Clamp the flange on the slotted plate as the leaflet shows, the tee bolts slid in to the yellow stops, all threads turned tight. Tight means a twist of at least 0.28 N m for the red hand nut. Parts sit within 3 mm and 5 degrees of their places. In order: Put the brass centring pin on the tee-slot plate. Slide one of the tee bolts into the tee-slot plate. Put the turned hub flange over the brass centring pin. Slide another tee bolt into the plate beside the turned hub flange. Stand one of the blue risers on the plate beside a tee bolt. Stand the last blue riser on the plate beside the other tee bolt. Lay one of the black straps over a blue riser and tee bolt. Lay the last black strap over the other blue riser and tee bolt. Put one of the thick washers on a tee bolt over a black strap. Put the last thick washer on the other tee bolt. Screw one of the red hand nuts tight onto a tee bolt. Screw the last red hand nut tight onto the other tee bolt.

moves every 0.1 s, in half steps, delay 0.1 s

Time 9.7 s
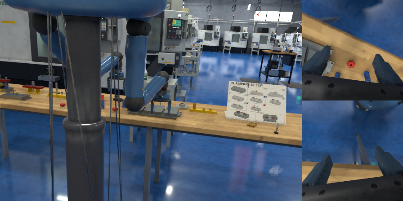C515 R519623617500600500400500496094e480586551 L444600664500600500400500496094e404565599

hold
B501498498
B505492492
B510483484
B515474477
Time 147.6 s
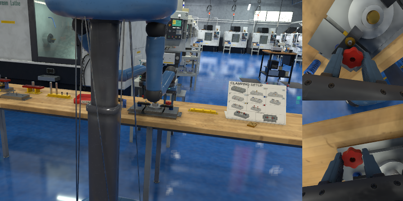C515 R535621668500600500402500522043e505586598 L493622709500600500531500405043e436571654

hold
L507506512
L515514523
L513516519
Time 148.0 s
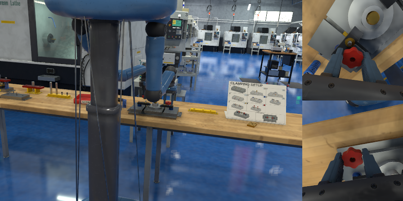C515 R535621668500600500402500522043e505586598 L494622709500600501531501405043e436570654

L506518510
L502516504
L498514500
L498514498
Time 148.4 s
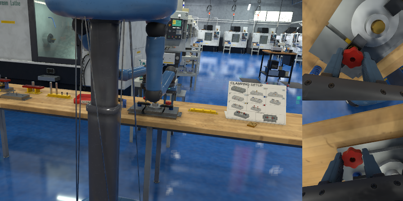C515 R535621668500600500402500522043e505586598 L496627713500600500531500405043e438568657

L498516498500508500500
L500510500500544500500
L500506500500582500500
L500506500500600500500
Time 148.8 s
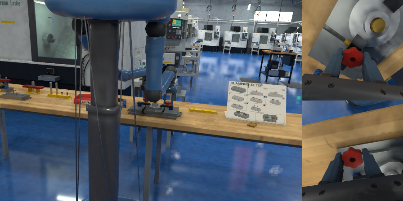C515 R535621668500600500402500522043e505586598 L496628712500600500517500401043e438568657

L500506500500606500500
L500506500500606500500
L498506500500606500500
L498506500500604500500
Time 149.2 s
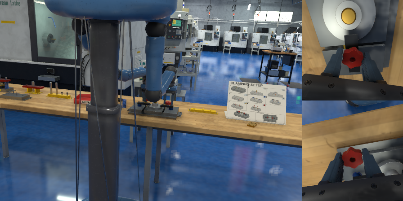C515 R535621668500600500402500522043e505586598 L496629712500600500443500418043e438568657

L498506500500604500500
L500506500500606500500
L500506500500606500500
L500504500500604500500
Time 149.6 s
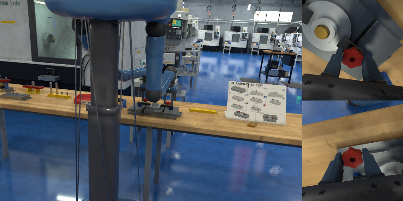C515 R535621667500600500402500522043e505586598 L496629712500600500402500482043e438568657

L498504500500604500500
L500506500500604502500
L500506500500606502500
L498506500500606500500
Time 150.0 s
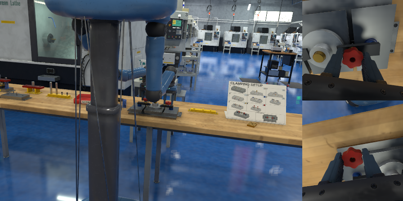C515 R535621668500600500402500522043e505586598 L496629712500600500418500557043e438568657

L498506500500604500500
L498506500500604500500
L500506500502606500500
L500506500502606500500
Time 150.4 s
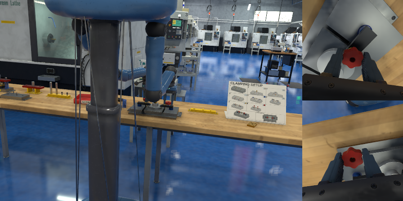C515 R535621668500600500402500522043e505586598 L496629712500600500482500598043e438568657

L500506502502606502500
L500506502500604500500
L500506502500604500500
L500506500502606500500
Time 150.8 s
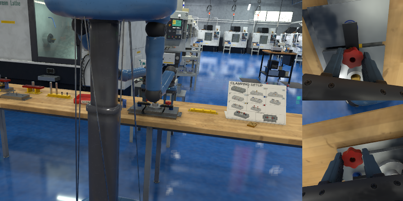C515 R535621667500600500402500522043e505586598 L496629712500600500557500582043e438568657

L500506500502606500500
L500506500502604500500
L500506500502604500500
L500506500500606500500
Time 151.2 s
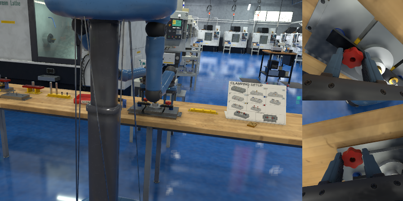C515 R535621668500600500402500522043e505586598 L496629712500600500600500507043e438568657

L500506500500600500500
L498506500500562500500
hold
hold
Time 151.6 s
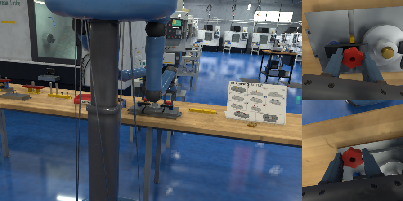C515 R535621668500600500402500522043e505586598 L496629712500600500588500452043e438568657

hold
L500506500500500500510
L500506500500500500509
hold
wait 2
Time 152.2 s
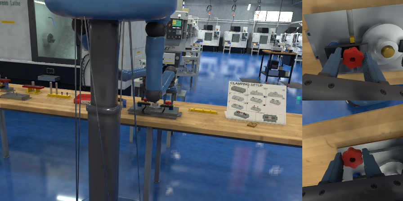C515 R535621668500600500402500522043e505586598 L496629712500600500588500452052e438568657

hold
L498496500500496500500
L498496500500488500500
L500496500500482500500
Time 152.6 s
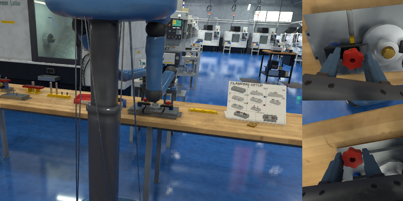C515 R535621668500600500402500522043e505586598 L495630712500600500588500453052e438568657

L500498500500482500500
L500498500500464500500
L500498500500430500500
L500500500500406500500
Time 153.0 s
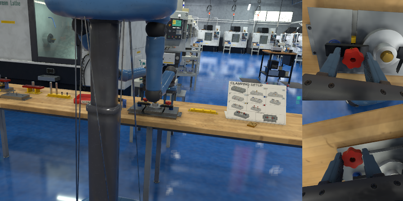C515 R535621668500600500402500522043e505586598 L495629712500600500596500471052e438568657

L500500498500398500500
L500500498500396500500
L500500500500396500500
L500500500500396500500
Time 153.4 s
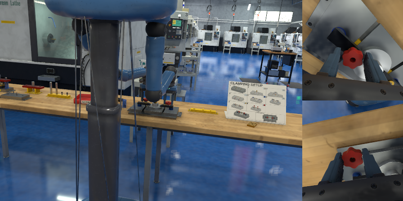C515 R535621668500600500402500522043e505586598 L496629712500600500590500544052e438568657

L500498500500396500500
L500498500500396500500
L500500500500398500500
L500500500500398500500
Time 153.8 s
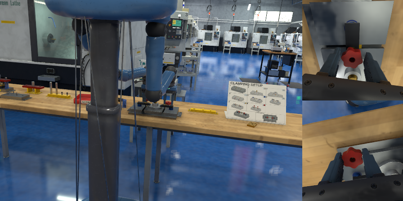C515 R535621668500600500402500522043e505586598 L496629712500600500522500597052e438568657

L498500498500396502500
L498500498500396502500
L500500500500396500500
L500498500500396500500
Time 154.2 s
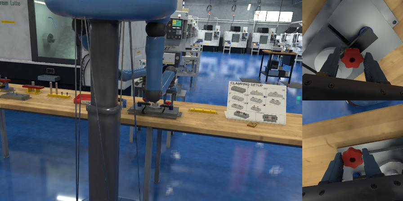C515 R535621668500600500402500522043e505586598 L495629712499600500455500589052e438568657

L500498500500396500500
L500500500500396500500
L500500500500398500500
L500500500502396500500
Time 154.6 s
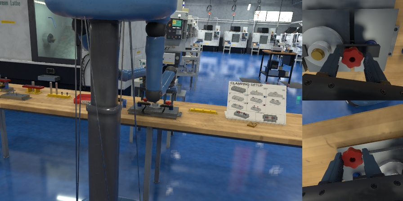C515 R535621668500600500402500522043e505586598 L495629712500600500405500531052e438568657

L500498500502396500500
L500500500500396500500
L500500500500398500500
L500500500500398500500
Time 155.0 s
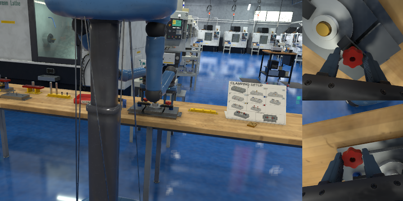C515 R535621668500600500402500522043e505586598 L496629712500600500411500454052e438568657

L500498498500396500500
L500498498500396500500
L500500500500396500500
L500500500502396500500
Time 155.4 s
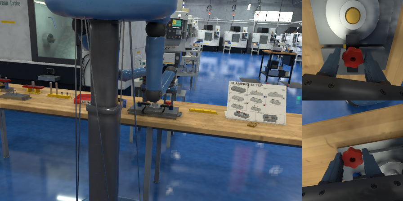C515 R535621668500600500402500522043e505586598 L496629712500600500469499405052e438568657

L500498500502396500500
L500500500500420500500
L498500500500462500500
hold
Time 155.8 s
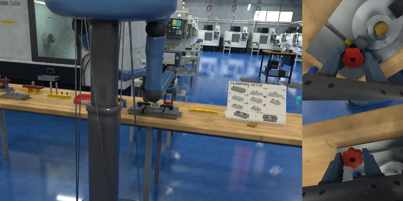C515 R535621668500600500402500522043e505586598 L496629712500600500540500408052e438568657

hold
hold
L500500498500500500481
hold
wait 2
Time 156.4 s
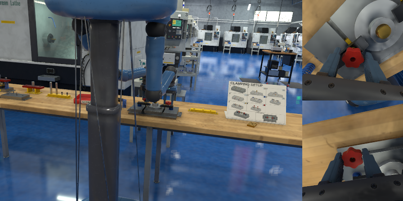C515 R535621668500600500402500522043e505586598 L495629712500600500544500410052e438568657

hold
hold
L500500500500524500500
L500500500500568500500
